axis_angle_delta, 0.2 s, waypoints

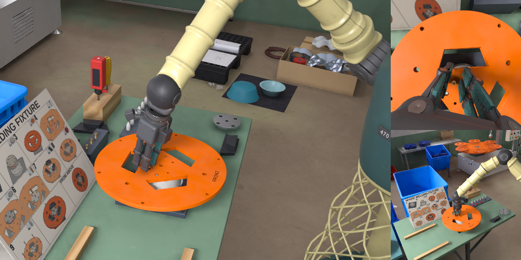R 831 -249 115, 11 -18 -98, -87 -50 0, 24. Base. Camera 1308 813 911, -44 -74 -51, -88 46 9

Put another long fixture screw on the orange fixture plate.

position: 0.0 -0.3 1.5
base: 0.0 0.0 0.0
